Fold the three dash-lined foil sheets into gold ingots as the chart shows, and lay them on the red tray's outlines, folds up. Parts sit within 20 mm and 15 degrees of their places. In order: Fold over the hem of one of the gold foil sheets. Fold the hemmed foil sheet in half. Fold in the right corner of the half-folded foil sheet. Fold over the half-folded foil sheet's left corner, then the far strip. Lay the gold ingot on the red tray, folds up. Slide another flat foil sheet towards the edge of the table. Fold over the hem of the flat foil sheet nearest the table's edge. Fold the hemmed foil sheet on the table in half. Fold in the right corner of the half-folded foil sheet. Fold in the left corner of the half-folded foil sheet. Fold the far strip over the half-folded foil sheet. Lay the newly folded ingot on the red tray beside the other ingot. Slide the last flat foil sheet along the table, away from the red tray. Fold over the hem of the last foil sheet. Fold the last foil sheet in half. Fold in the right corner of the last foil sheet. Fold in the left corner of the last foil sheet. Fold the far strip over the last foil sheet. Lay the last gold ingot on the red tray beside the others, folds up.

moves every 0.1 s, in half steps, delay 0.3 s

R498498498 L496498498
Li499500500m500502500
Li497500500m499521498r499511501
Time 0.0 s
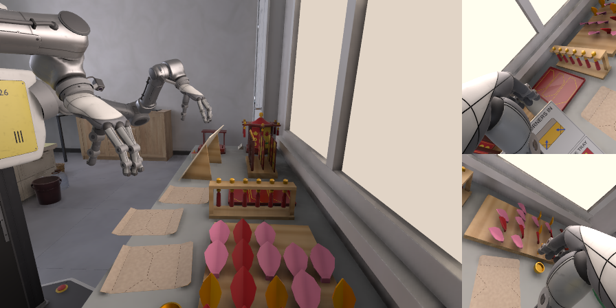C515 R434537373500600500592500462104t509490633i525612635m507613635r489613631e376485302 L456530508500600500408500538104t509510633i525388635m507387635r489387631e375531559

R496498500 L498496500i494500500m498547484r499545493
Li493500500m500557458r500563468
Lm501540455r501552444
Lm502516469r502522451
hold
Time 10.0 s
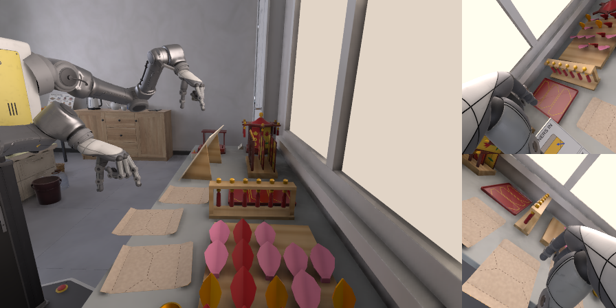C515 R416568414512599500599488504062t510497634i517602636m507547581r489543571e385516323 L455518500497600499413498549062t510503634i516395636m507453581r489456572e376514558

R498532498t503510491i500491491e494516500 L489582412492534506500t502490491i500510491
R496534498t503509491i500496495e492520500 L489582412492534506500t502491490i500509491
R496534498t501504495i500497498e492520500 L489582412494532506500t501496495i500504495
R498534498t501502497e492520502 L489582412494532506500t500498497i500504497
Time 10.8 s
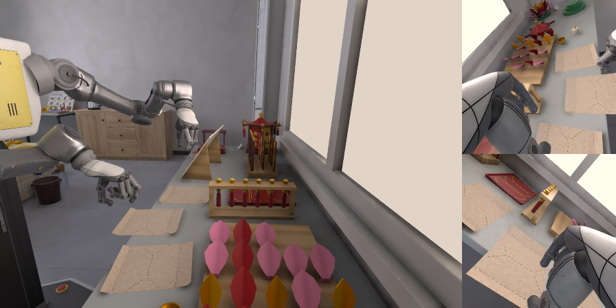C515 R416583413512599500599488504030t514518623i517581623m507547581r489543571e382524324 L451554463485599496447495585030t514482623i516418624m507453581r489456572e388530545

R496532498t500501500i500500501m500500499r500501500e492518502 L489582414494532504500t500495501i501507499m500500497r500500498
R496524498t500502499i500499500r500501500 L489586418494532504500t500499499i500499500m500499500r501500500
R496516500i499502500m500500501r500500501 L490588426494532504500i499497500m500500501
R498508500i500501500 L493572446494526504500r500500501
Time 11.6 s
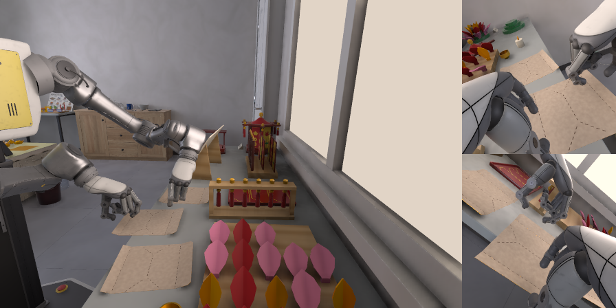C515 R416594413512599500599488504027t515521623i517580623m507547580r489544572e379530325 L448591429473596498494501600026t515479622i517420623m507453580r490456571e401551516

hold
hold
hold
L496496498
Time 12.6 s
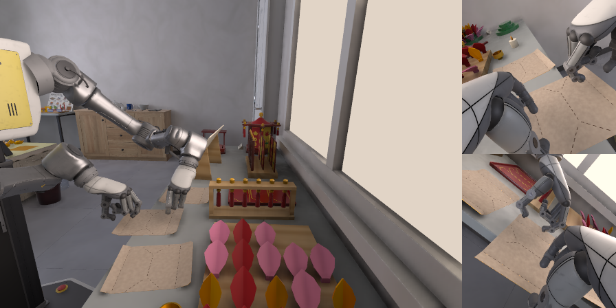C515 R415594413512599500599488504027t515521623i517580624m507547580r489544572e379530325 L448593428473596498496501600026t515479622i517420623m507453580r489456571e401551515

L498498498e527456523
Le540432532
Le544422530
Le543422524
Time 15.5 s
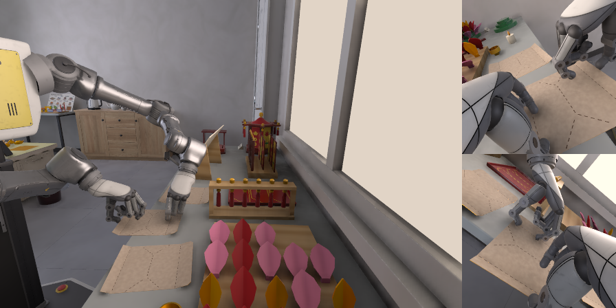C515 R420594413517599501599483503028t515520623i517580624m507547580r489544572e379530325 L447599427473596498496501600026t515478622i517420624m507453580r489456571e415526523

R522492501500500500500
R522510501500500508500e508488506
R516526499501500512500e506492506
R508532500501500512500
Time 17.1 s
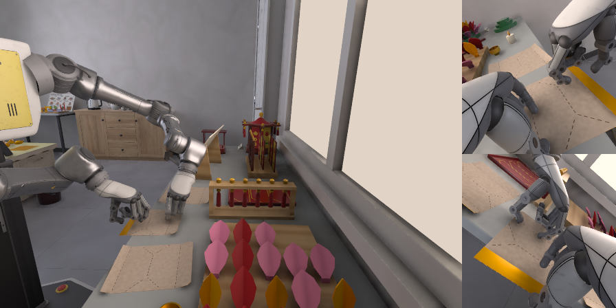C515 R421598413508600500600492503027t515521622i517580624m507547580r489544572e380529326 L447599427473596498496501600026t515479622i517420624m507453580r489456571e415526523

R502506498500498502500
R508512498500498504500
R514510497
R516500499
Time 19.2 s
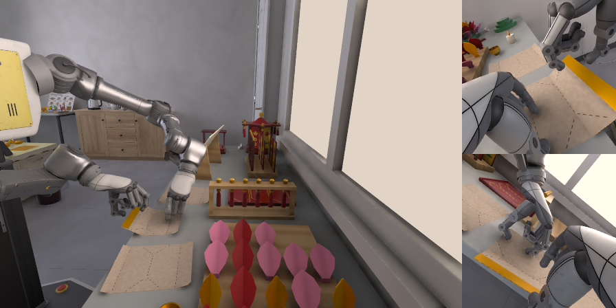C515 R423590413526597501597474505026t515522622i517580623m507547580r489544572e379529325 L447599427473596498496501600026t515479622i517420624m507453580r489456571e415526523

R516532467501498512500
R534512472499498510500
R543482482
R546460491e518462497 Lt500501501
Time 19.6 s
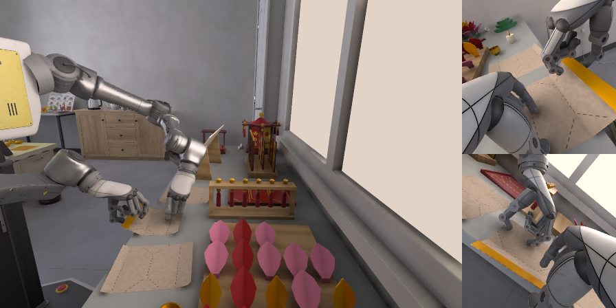C515 R425596409520598502598480506027t515521622i517580623m507547580r489544572e378528321 L447599427473596498496501600027t515479622i517420624m507453580r489456571e415526523

R552456499e520462505
R558468501502500496500e519472511
R558486503502500494500e513486515 Lt500501501i500500499
R554500501500500494500e509500518
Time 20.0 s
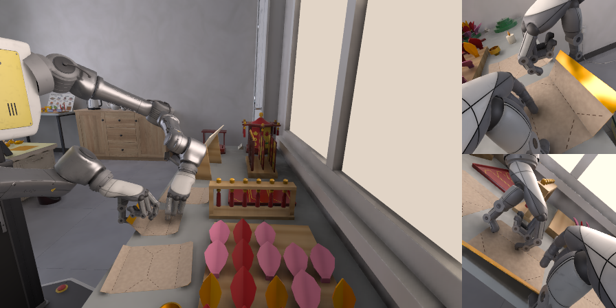C515 R435590406517598501598483506027t515521622i517580623m507547580r489544572e381521321 L447599427473596498496501600027t515479622i517420624m507453580r489456571e415526523

R540510502500500494500e505510520
R528516502502500494500e501514514
R518514501
R510512499 L498500500
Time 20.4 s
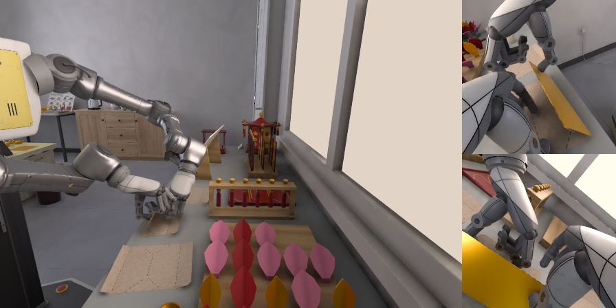C515 R447590407521598501598479506027t515521622i517580623m507547580r489544572e383520324 L447599427473596498496501600026t515479622i517420623m507453580r489456571e415526523

R504506500500500498500 L508492502500498500500
R502502500500500496500 L518480503502496500500i500500501
R504508500500500494500 L514468501502496494500
R506514498500500494500 L498464500501498488500t500499500
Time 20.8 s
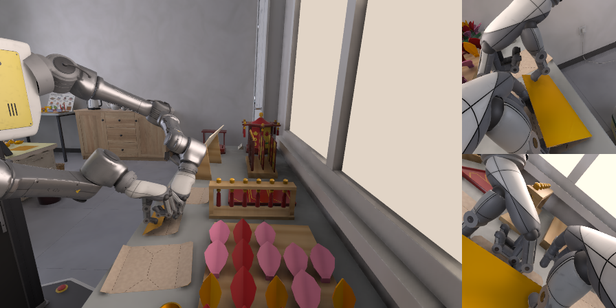C515 R450592407522597502597478506027t515521622i517580623m507547580r489544572e383521325 L447599428473596498496501600026t515479622i517420623m507453580r489456571e415526523

R504520498 L472474498501500480500
R502522500 L452488497503500474500
R500516500 L442508495500500472500
L442524495501500474500
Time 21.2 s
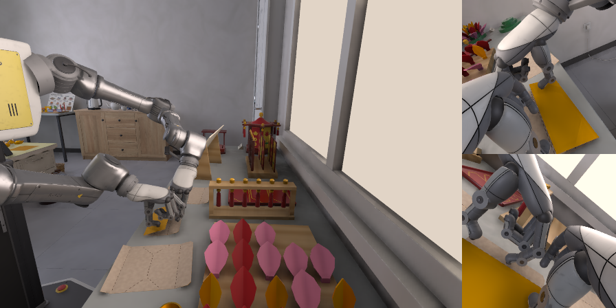C515 R451595407525597501596475506027t515521622i517580623m507547580r489544572e382525326 L448593428481598499494500600027t515479623i517420624m507453580r489456571e414522527

L456530496501500482500
R496498498 L476524497499500490500
R485490491500500506500 L490516499
R471484482501500514500e505470480 L496508498
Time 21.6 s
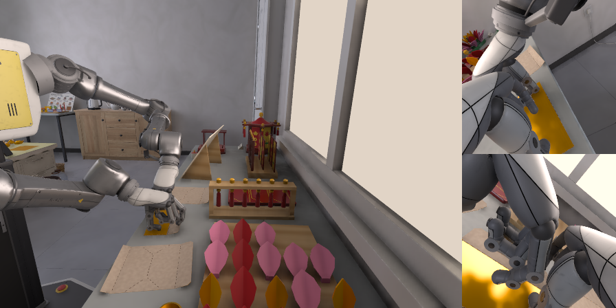C515 R452597407525597501596474506027t515521622i517580623m507547580r489544572e382526327 L439596427498600500494500600026t515479623i517420624m507453580r489456571e409526531

R453488479499496520500
R439500479497490522500
R447508487499490518500 Lt500499500
R466510494499492512500 Lt500499499
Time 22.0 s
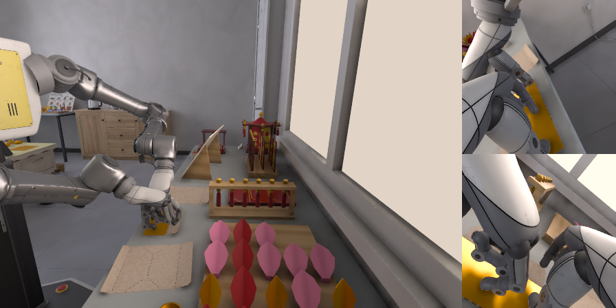C515 R448596405519598502598481507027t515521622i517580623m507547580r489544572e382523324 L437599427500600499494501600026t515479623i517420624m507453580r489456571e406529532

R484506497498496508500 Li500499500
hold
R498498500
hold
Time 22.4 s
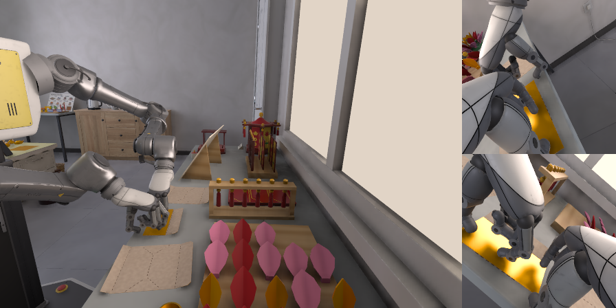C515 R438598403507600501599493513027t515521622i517580623m507547580r489544572e381520319 L437599427500600499494501600026t515478622i517420623m507453580r489456571e405529532

hold
R502506498500498502500
R510512497
R516510499500498502500e507496510
R518502499e509492510
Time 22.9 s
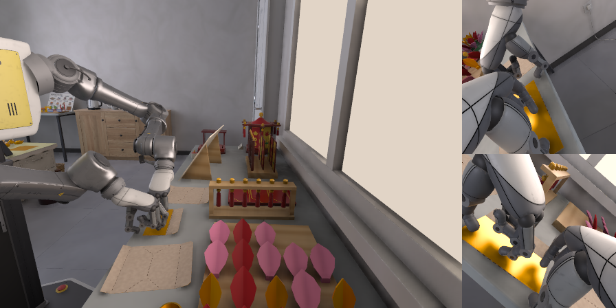C515 R438598403507600501599493513027t515521622i517580623m507547580r489544572e381519319 L437599427500600499494501600026t515478622i517420623m507453580r489456571e405529532

R512498499500500498500e504496506
R506494498500500496500
R502492498502500492500 Li499498501
R498490498502500492500
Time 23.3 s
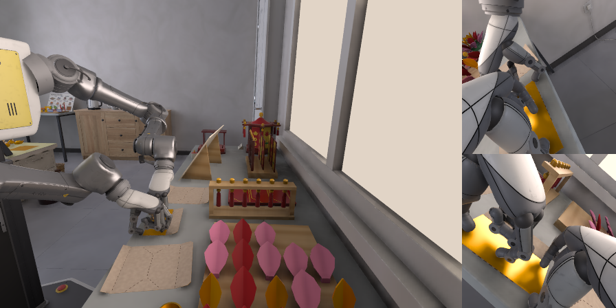C515 R441599403505600501599495515028t515520622i517580623m507547580r489544572e382518321 L437599427500600499494501600026t515478622i517420623m507453580r489456571e405529532

R486494497t500502500
R474498497500500500500
R478500499500500502500t500501500
Rt500499500 Lt500501501
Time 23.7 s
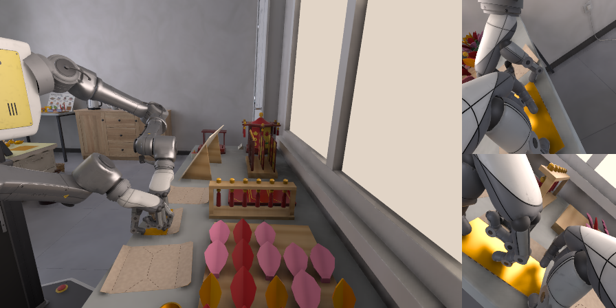C515 R442598403509600501598491515027t515521622i517580623m507547580r489544572e381519319 L437599427500600499494501600026t515478622i517420623m507453580r489456571e405529532

hold
Li499498501
R498500500
R502504500500496498500
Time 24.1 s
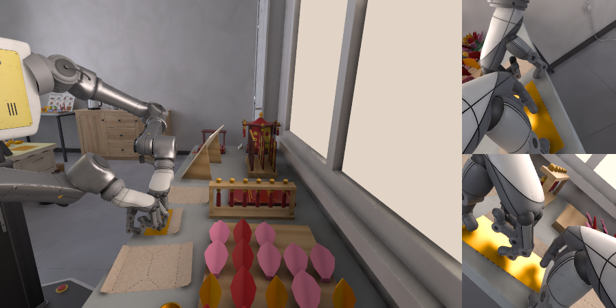C515 R438598403508600501599491514027t515521622i517580623m507547580r489544572e381520319 L437599427500600499494501600026t515479622i517420623m507453580r489456571e405529532

R506506498500494496500
R512504499
R516502499502498498500
R512496499502500494500t500501500 Li499499501
R506492500501500488500
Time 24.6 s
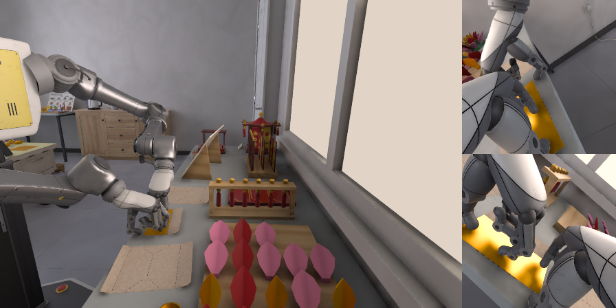C515 R440599403510599502598490517027t515521622i517580623m507547580r489544572e381520319 L437599427500600499494501600026t515479622i517420623m507453580r489456571e405529532

R500488500503500482500t500502500e490518493
R498484500505500478500e485522491
R496482502505500476500e481526491
R498482504505500476500e482526493
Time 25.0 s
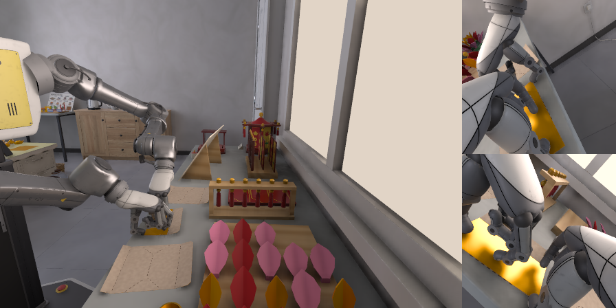C515 R442598403516599503597484517028t515520622i517580623m507547580r489544572e379523318 L437599427500600499494501600026t515479622i517420624m507453580r489456571e406529532

R500486506503500482500t501502500
R500488506503500490500
R492494500502500498500
R484502493498500504500t500502500
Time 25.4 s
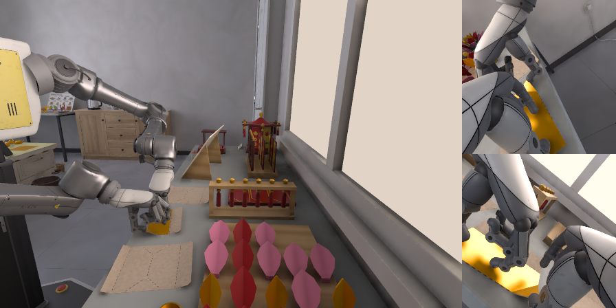C515 R443595404530595505594469517027t515521622i517580623m507547580r489544572e377526317 L437599427500600499493501600026t515479622i517420624m507453580r489456571e405529532

R483506489499500510500t500499500 Li500498501
R487508489499500512500t500499500 Lt500500499
R494504492498500508500
R496500498
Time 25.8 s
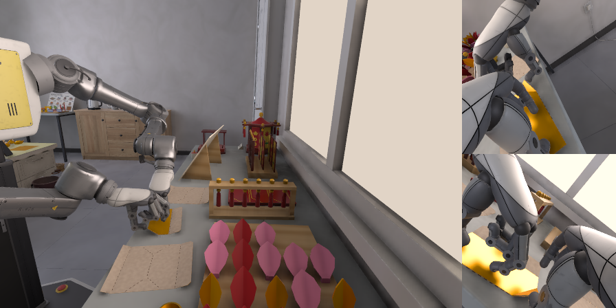C515 R441594404532595506593468517026t515522622i517580623m507547580r489544572e376527316 L437599427500600499494501600026t515479622i517420624m507453580r489456571e405529532

hold
Li500498500
R500500498
R506508500500494502500
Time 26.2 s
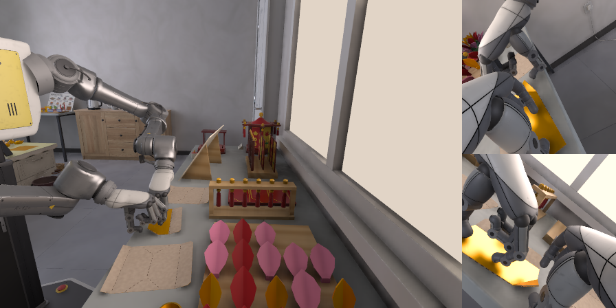C515 R440595402527596505595472517027t515521622i517580623m507547580r489544572e376526315 L437599427500600499494501600026t515479622i517420624m507453580r489456571e405529532

R512514501500488504500 Lt500500501
R514508505
R517500511
R521490519e519488523 Li499499501
R523484525
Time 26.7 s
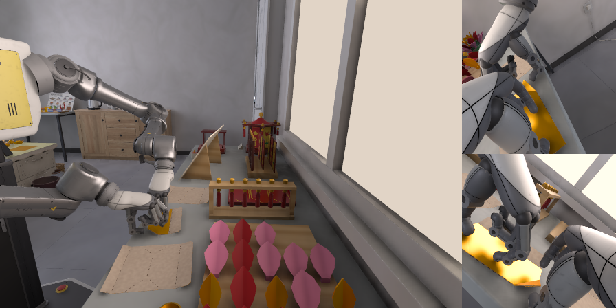C515 R442597403525597506594474521027t515521622i517580623m507547580r489544572e377525316 L437599427500600499494501600027t515479622i517419623m507453580r489456571e405529532

R521488523
R517498519 L498500500
R511506511 L498498502
R506512506 L496494504502496500500i500500501
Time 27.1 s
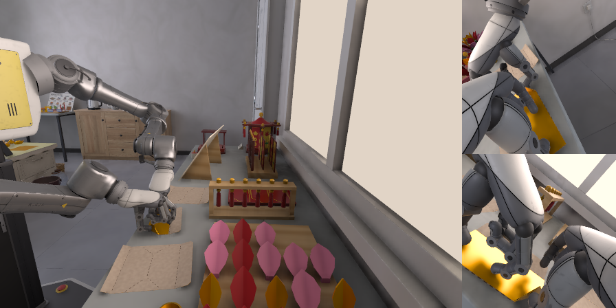C515 R447596407525597506594474522027t515521622i517580623m507547580r489544572e380524321 L437599427500600499494501600027t515479622i517419623m507453580r489456571e406529532

L496490508500476500500
R498500498500498500500 L497486510500456498500i500501500
R496494496498496500500 L495486510498444496500i500501499
R494488492496490498500 L495488510498442496500
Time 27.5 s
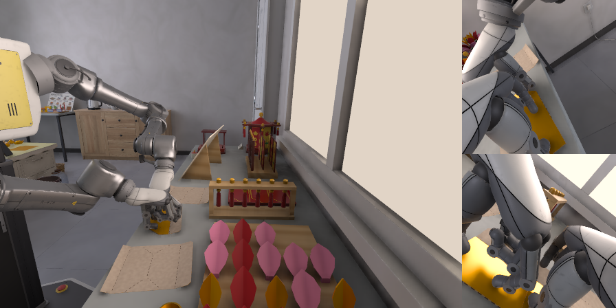C515 R449597410525597506594474522027t515521622i517580623m507547580r489544572e381525323 L437598428500600500491500600027t515479622i516419624m507453580r489456571e403530533

R489482487492472500500e509456477 L493490510498442496500
R483482485486454503500e512436471 L493490510500442496500
R477486487484446503500e515430477 L491492513500440496500
R473494489484444503500e515432485 L491492513500440496500
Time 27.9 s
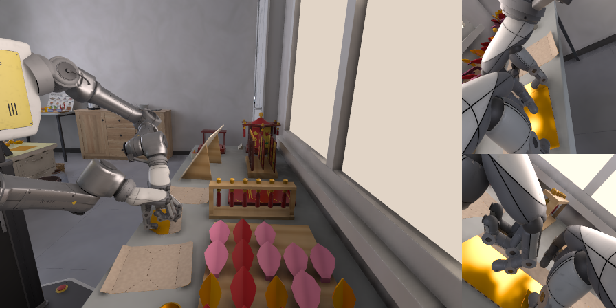C515 R448596409525597505593475528027t515521622i517580623m507547580r489544572e381520320 L437596430502600498453502588026t515479622i517420624m507453580r489456571e390543535

R471498492484444505500 L491494515500442496500
R472502496482444505500 L491496513500442496500
R472504500482444505500 L491500511500442498500
R472506506484444505500 L490504507500440498500
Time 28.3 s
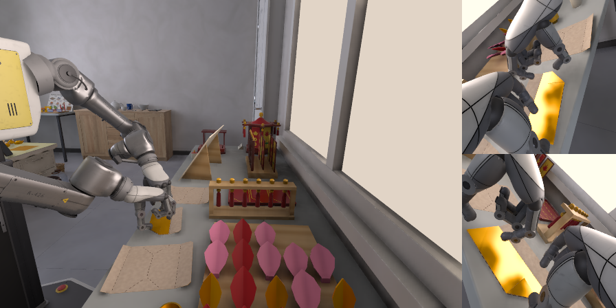C515 R444594406521598503575482564027t515521622i517580623m507547580r489544572e384506317 L435594433504600499420504560026t515479622i517420623m507453580r489456571e377557529

R477506513484444505500 L494510500500440496500
R479508517484446505500 L498512492500444496500
R485506517486458505500 L497510490500456498500e488536431
R491506513490470503500 L498506492502468498500
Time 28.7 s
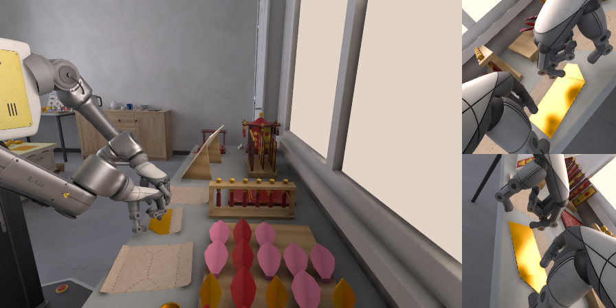C515 R438595407518598498544493590027t515521622i517580623m507547580r489544572e389495322 L434595436506600499402506521026t515479622i517420623m507453580r489456571e367570516

R494510506494484502500 L498502496502484500500
R494516500 L498500496502494500500
R496512498500500500500 L498498498
hold
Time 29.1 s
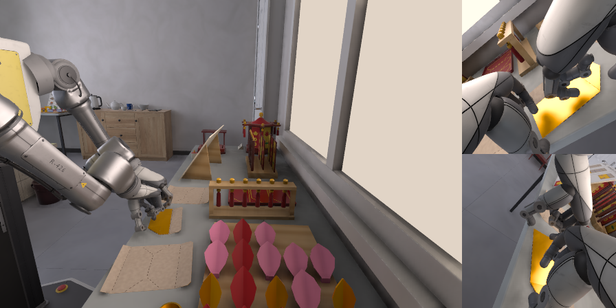C515 R436597410517598495517502599027t515521622i517580623m507547580r489544572e393490331 L434597435507600500401507492026t515479622i517420623m507453580r489456571e364576506

hold
R498504498
L500500498
Ri500501502 L504506498500502502500
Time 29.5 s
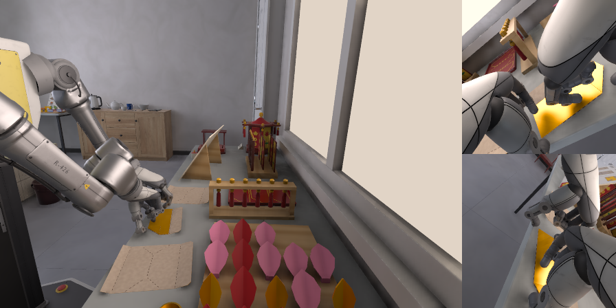C515 R436599410517598495516502599027t515521622i517580623m507547580r489544572e393491331 L434597435507600501401507491026t515479622i517420623m507453580r489456571e364576505

L510512495498502504500
L516508497
L518500501500500500500
L512496503502500498500
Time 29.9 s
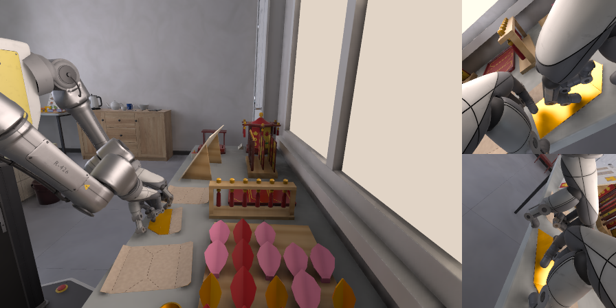C515 R436599410517598495516502599026t515521622i517580623m507547580r489544572e393491331 L435599434506600501401506492026t515479622i517420623m507453580r489456571e365576505

L506492502502500496500
L502488500500500492500
Ri500502502 L498488498500500492500
L486494497t500498499
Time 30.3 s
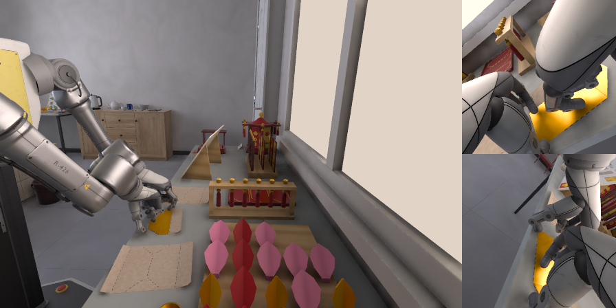C515 R436599410517598495516502599026t515521622i517580623m507547580r489544572e393491331 L438599434506600501401506492027t515480623i517420623m507453580r489456571e367576505

Ri499502502 L476500495500500500500
Ri499503502 L480502495500500502500
hold
hold
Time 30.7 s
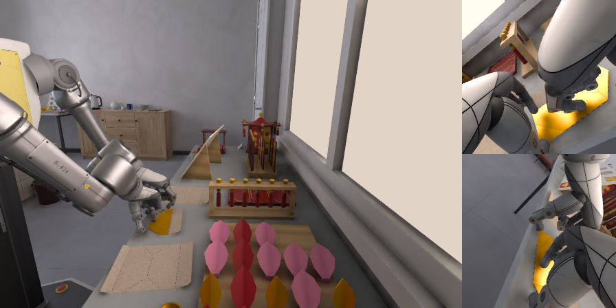C515 R436599410517598495516502599026t515521622i517579623m507547580r489544572e393491331 L436597434509600501401509492026t515479622i517420623m507453580r489456571e365576505

L498498500
L498498500
L500502500500500498500
L504506498500500496500
Ri499503501 L510506499e510496503
L514502501500500498500
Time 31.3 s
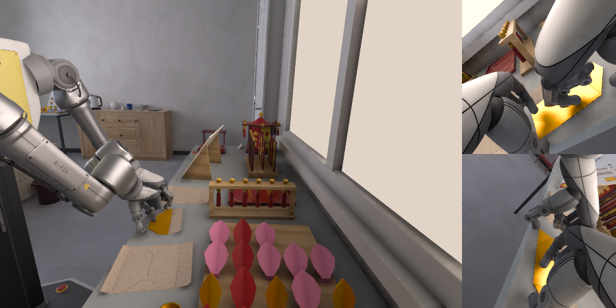C515 R436599410517598495516502599026t515521622i517580624m507547580r489544572e393491331 L435597434509600501401509492026t515478622i517420623m507453580r489456571e364576505

Ri499504501 L512494501502500494500
L506486500501500488500
Ri499504502 L500484498501500482500
L498484498503500478500
